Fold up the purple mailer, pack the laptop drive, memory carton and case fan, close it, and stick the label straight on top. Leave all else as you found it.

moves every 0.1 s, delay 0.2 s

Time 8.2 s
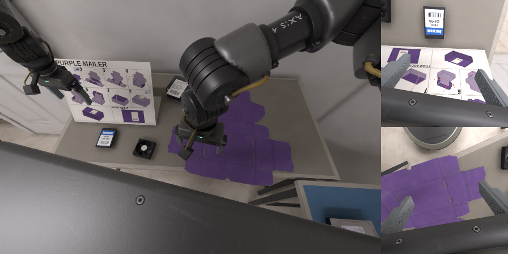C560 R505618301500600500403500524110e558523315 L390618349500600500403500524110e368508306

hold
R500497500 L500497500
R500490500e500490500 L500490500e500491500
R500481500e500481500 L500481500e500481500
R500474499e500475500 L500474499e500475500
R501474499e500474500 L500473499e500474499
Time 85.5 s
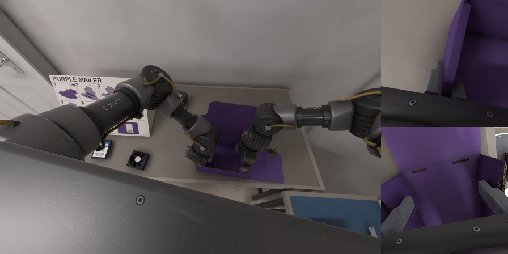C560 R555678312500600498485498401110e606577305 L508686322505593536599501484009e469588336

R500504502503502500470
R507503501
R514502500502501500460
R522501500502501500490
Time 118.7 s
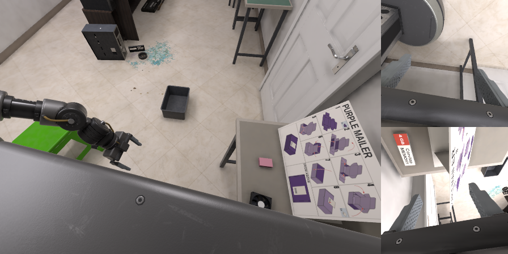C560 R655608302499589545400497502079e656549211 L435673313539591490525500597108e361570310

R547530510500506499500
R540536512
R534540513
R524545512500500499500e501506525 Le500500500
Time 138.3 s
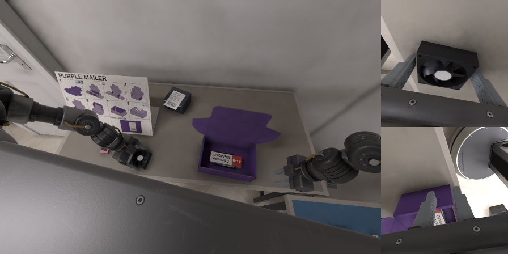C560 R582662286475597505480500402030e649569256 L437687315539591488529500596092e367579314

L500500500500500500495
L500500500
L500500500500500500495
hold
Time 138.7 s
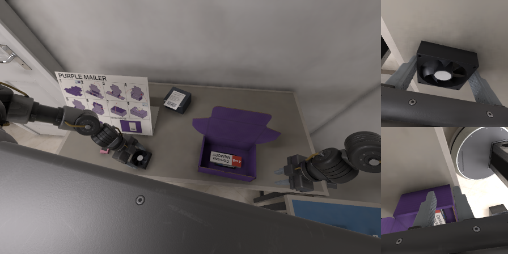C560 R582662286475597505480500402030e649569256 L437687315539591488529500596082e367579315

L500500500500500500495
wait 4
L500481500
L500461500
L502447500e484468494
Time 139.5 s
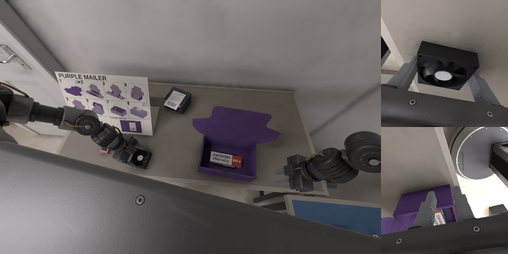C560 R582662286475597505480500402030e649569256 L437687315539591488529500596079e367579314

L507447500e489471497
L520457502499499500500e501481508
L534471504499498500500e515494520
L549486505499498500500e531505534
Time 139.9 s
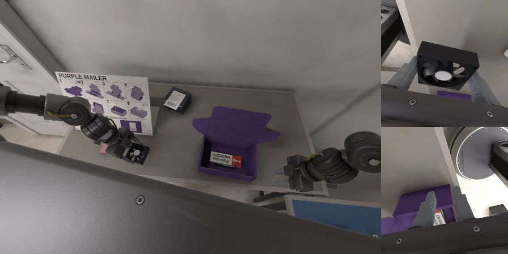C560 R582662286475597505480500402030e649569257 L439668315539591489529499596079e363569313

L558495506500498500500e543513540
L562499506500497500500e550515541
L562499506500497499500e555513538
L563499506500497499500
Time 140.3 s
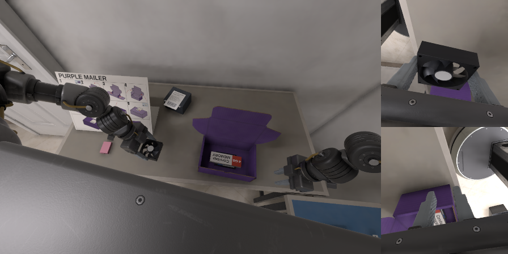C560 R582662286475597505480500402030e649569256 L457663317539591489526500597079e373569323

L562499505501497500500
L562499503
L562500501500498500500
L561500498e564506518
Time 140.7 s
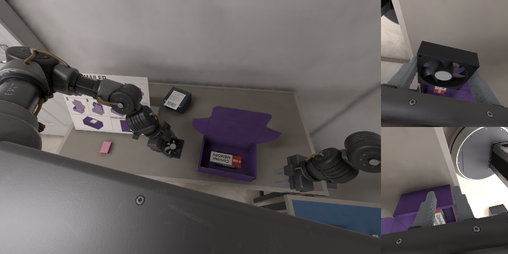C560 R582662286475597505480500402030e649569256 L481663319540591491522500598079e395574337

L561499495e565504514
L561499493e566504509
L561499491e565505504
L562499491e564504500
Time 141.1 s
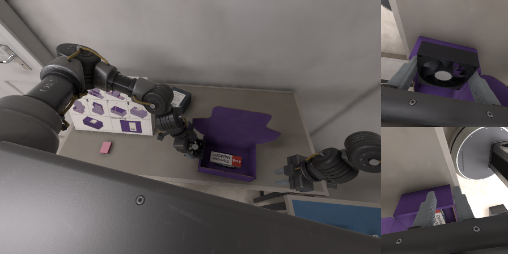C560 R582662286475597505480500402030e649569256 L505663318540591491520501598079e420577344

L561500491e562504496
L556504492
L549508492
L530506495
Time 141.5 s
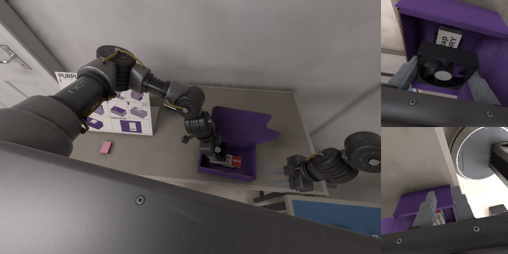C560 R582662286475597505480500402030e649569256 L529663315540591491520501598079e444579345

L512503498
hold
hold
hold
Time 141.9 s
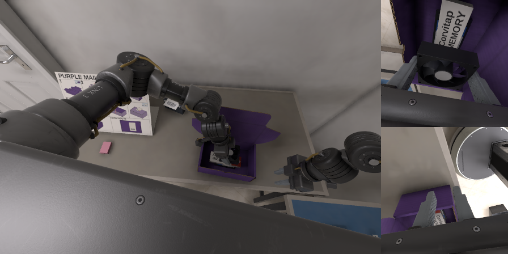C560 R582662286474597505480500402030e649569256 L539665313540591491520500598079e457582342

hold
hold
hold
hold
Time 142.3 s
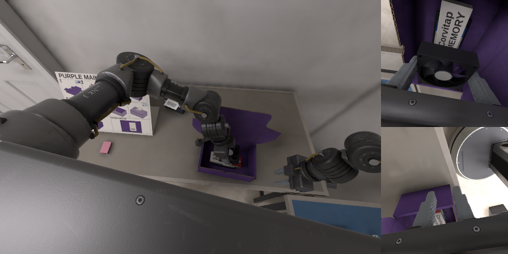C560 R582662286474597505480500402030e649569256 L539665313540591491520500598079e457582342

L499511500
L499523499
L500532499
L500530500e501518492
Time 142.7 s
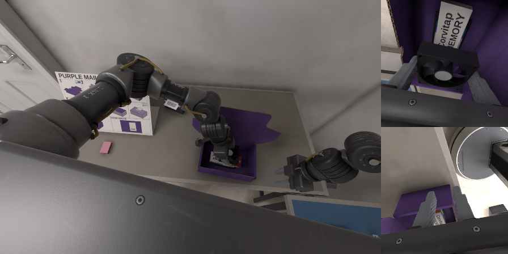C560 R582662286475597505480500402030e649569256 L539668313540591491520500598079e457583342

L500523500e501512494
L500514500
L500507499
L500504499500500500519
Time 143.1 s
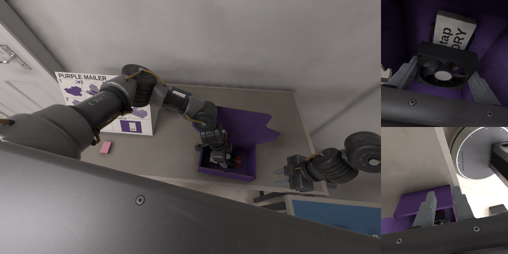C560 R582662286475597505480500402030e649569256 L539678313540591491520500598079e457590338

hold
hold
hold
L499500501
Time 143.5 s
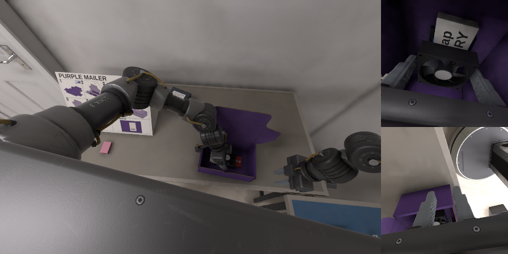C560 R582662286475597505480500402030e649569256 L539680313540591491520500598097e458591338

hold
hold
hold
L500477500
L498456500501500500495
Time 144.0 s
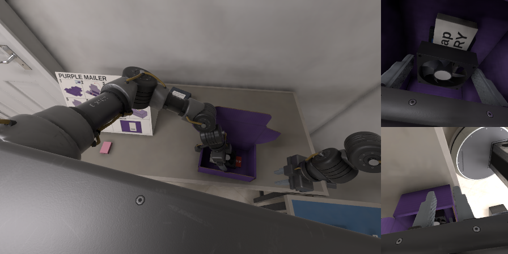C560 R582662286475597505480500402030e649569256 L539680313540591491520500598098e457591338

L491448501e493465516
L478460502502501502500
L462476505503503503495
L448489507505504504500
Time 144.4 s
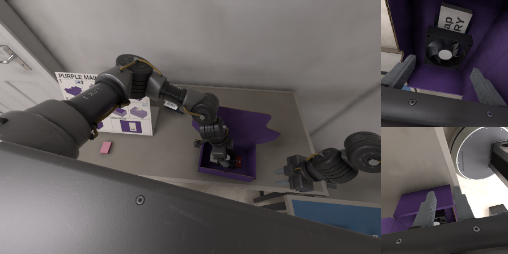C560 R582662286474597505480500402030e649569256 L537666313540591492520499598093e456583341

L440497508505505504495
L438498508505505504500e455487507
L438498508505505505495
L440498508505505505500
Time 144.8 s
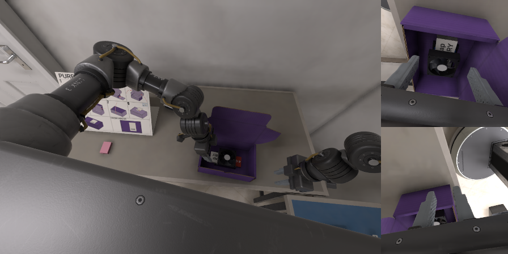C560 R582662286474597505480500402030e649569256 L518661316535594496526494596083e443577346

L443498510505504505495
L449498514505503504500
L465497524503501502495
L482496535501498500500e472488497
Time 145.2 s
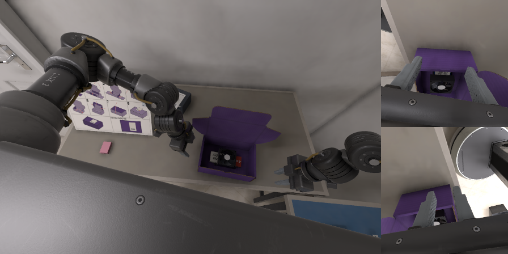C560 R582662286474597505480500402030e649569256 L495660320530596501532489594073e425572347

L501495546499495498495e485488499
L512495553498493497500e495489501
L519495557498492496495
L518495555498492496500
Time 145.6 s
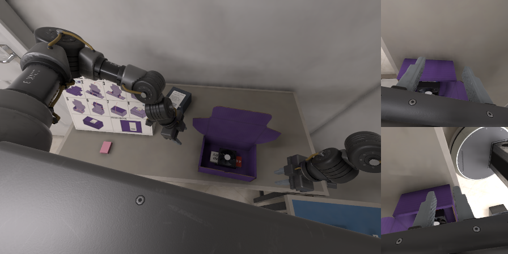C560 R582662286475597505480500402030e649569256 L490659334530595503529488595063e414568346

L512496536499495497495
L505498516
L501499502501500499495
hold
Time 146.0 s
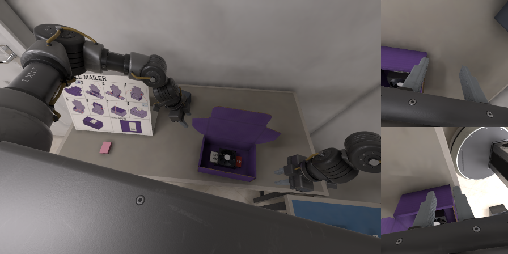C560 R582662286475597505480500402030e649569256 L495657351534594503520490597053e415566346

L499500499500500500495
hold
L500501500500500500495
hold
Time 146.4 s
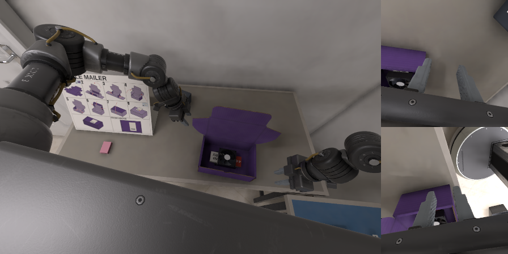C560 R582662286475597505480500402030e649569256 L495657351534594504520489597043e415566346

L500500500500500500495
L500499500
L500499500500500500495
hold
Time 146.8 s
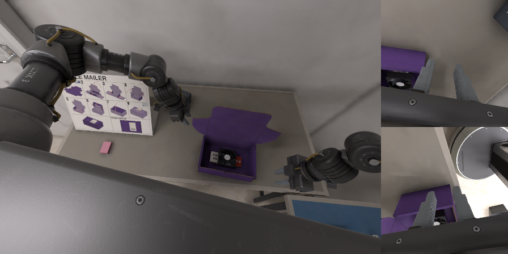C560 R582662286475597505480500402030e649569256 L495657351534594504520489597033e415566346

L500500500500500500495
hold
L500500500500500500495
hold
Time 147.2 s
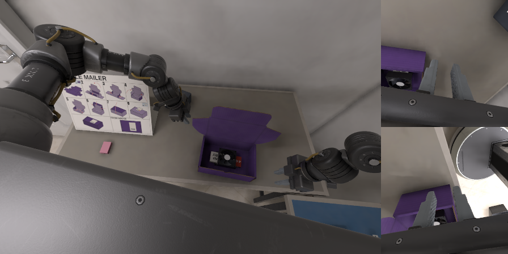C560 R582662286475597505480500402030e649569256 L495657351534594504520489597023e415566346

L500500500500500500495
hold
L500500500500500500497
R491501501 L508503497499500496500
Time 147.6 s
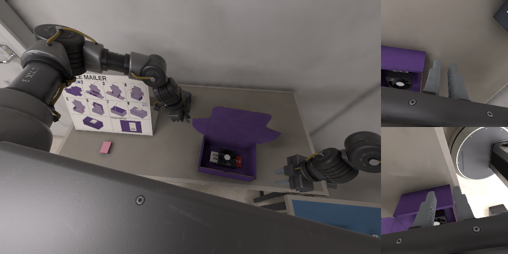C560 R582662286475597505480500402030e649569256 L495657351534594504520489597013e415566346

R473503504e486506529 L524509493498501488500
R457505507 L531511492497502485500
R449505509 L520508495498501489500
R447506509 L508502499
